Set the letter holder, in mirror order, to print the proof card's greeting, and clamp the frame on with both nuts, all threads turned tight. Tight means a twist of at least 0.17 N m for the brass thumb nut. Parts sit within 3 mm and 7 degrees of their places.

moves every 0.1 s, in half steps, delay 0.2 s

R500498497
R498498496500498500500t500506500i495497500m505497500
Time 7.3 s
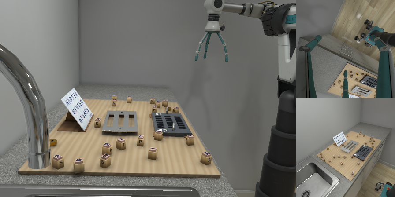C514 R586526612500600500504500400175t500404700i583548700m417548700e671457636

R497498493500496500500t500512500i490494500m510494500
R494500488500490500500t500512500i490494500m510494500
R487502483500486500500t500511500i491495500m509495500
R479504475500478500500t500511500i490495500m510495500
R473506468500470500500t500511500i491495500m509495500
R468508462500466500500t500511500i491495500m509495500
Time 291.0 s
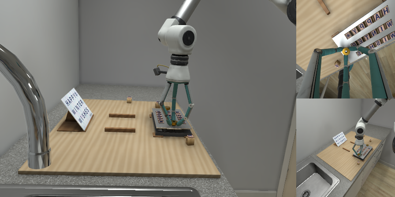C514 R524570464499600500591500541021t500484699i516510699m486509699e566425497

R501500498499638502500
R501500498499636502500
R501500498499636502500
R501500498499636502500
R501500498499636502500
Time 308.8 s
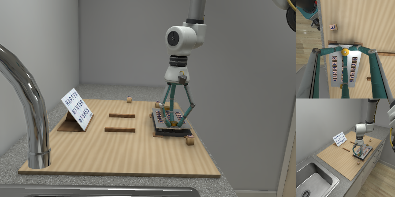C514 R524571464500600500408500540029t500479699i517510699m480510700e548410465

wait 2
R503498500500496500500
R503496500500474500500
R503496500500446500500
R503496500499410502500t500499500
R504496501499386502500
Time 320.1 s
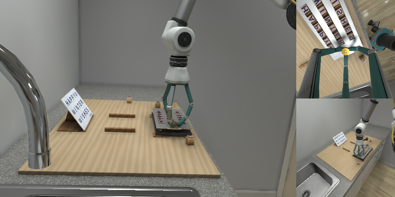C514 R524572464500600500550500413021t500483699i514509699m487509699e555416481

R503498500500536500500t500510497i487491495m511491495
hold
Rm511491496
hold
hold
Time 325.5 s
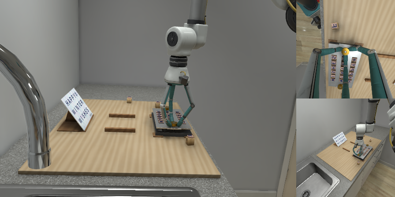C514 R524572465500600500407500537021t500482699i514509699m486508698e548410465

R505498496500534500500i481488492m516485492
hold
hold
hold
Ri480489492m515484492
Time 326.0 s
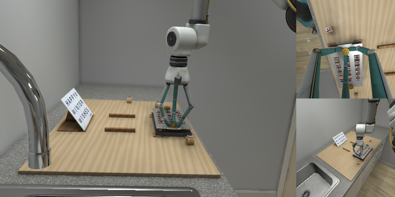C514 R524572465500600500419500558021t500482699i514508699m486508698e548410464

hold
Rt500508498i490494497m508492497
Rt500499500i500499500m501500500
Ri501500500m499500500
Rt500498500i501500500m499500500
R502500497500500500500t500498500i502500500m498500500
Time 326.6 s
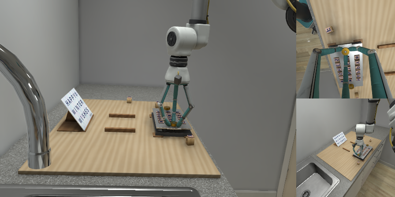C514 R524572465500600500419500558022t500482699i515509699m486509699e548410464

Rt500497500i503501500m498500500
Rt500499500m498500500
R503498500i503500500m498500500
hold
Ri502500500m498499500
R503498500499488502500
R503496500499464502500
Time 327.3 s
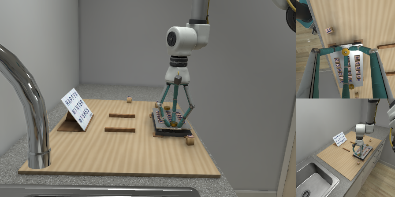C514 R524572464500600500419500559029t500479699i518510699m483511699e548410464

R503496500500436500500i499500500
R503496500500408500500i499500500
R503498500500390500500t500499500i501501500m499501500
R503498500500380500500t500498501i502501501m498501501
R503498502500378500500m498501501
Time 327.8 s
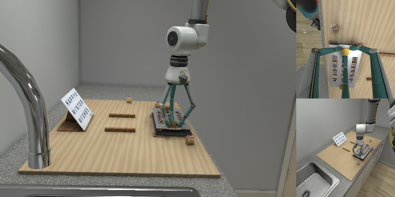C514 R524571464500600500405500532029t500479699i518511698m482510699e548410465

R503498500500376500500
R503498500500376500500t500499500e508514530
R503498500500376500500m500501500
R502498501500378500500
R504498501500378500500
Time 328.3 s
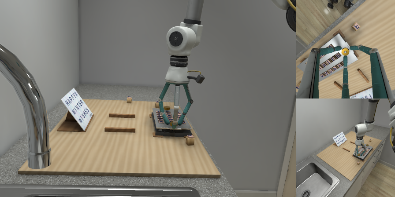C514 R524571464500600500420500440034t500477700i521512699m480511699e550411469

R503498500500386500500t500505500i496498500m504498500
R503498500500400500500
R503498500500426500500t500505500i496498500m504497500
R503500500500458500500t500499500i496498500m504497500
Rt500499500i496498500m501500500
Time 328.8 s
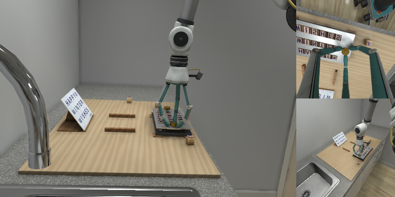C514 R524572464500600500483500402027t500480699i518510699m483510699e552413473

Rt500506499i494496498m507497498
R503500500500506500500t500513496i486492494m515493494
R503500500500520500500t500518494i480488491m522489491
R503500500500536500500
R504498498500550500500t500513496i482489493m518490493
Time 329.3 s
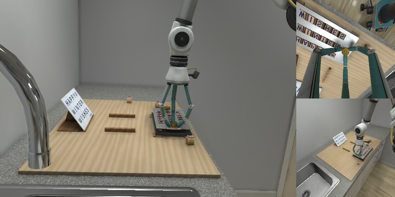C514 R524572464500600500501500400022t500482699i515509699m484508699e552413475

R504498498500560500500t500515495i480490492m519489492
R504498498500564500500i479491492m518488493
R504498498500566500500i478492492m517487493
R505498496500566500500i477493492
R505498496500562500500
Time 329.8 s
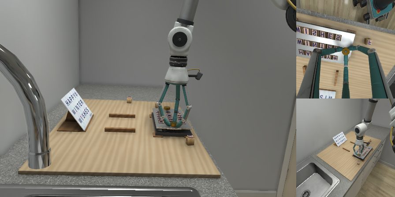C514 R524572465500600500468500405021t500483699i517507699m487509698e551412472

R505498496500554500500
R505498496500540500500i476495492m515485493
R505498496502524501500
Ri475496492m514482493
Ri474497491m514481492
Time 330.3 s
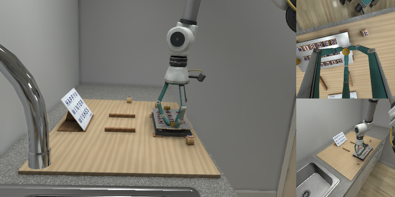C514 R524572465500600500433500426021t500483699i516506699m488511699e550411469

Ri475498492m514480492
hold
R501498498500506500500t501515495i475500492m514479492
R501498498500528500500
R501498498500554500500
R501498498500576500500t501515495i474502492m513478492
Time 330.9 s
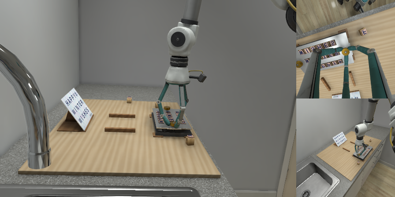C514 R524572464500600500429500429021t500483699i515506699m487510699e549411468

R503498500500580500500
R503498500499560502500t501515495m512476492
hold
hold
hold
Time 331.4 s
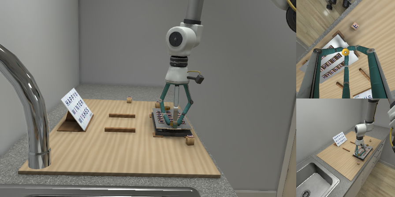C514 R524572464500600500406500467020t500484698i515504699m487512699e549411467

hold
Rt501507498i488499497m508490497
Rt500501500i500500501m500500501
Rt500499500i500501500m499500500
Rt500498500i500502500m497500500
Rt500498500i501503500m497500500
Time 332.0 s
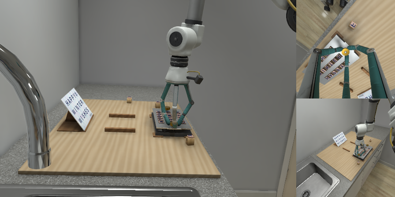C514 R524572464500600500405500469022t500483699i517503699m488513699e549411467

Rt500498500i501503500m496500500
Rt500496500i504507500m494500500
Ri504508500m492500500
Rt500497500i503507500m493499500
Ri501503501m495499501
Rm497499501
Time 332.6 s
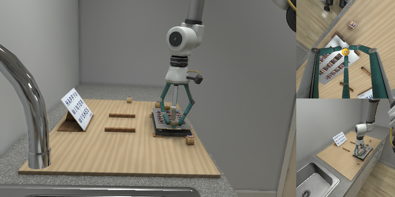C514 R524572464500600500405500470033t500477699i521510699m481513699e549411467

Rt500503500i495497499m504498500
Rt500510498i487492496m513493497
R503498500t500499500i501500500m501500500
R503494500t500495501
R503486500t500494502i507503502m495503502
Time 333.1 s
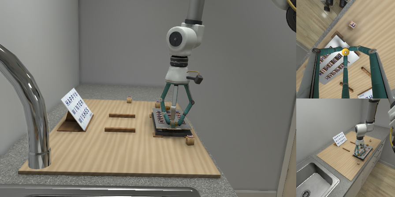C514 R524572464500600500405500470024t500482698i515509698m483509698e549411467

R503478500t500498501i502501501m498501501
R503470500
R502464501500496500500i499500500e520482497
R502464504500488500500e522482501
R502470514500474500500e522488511
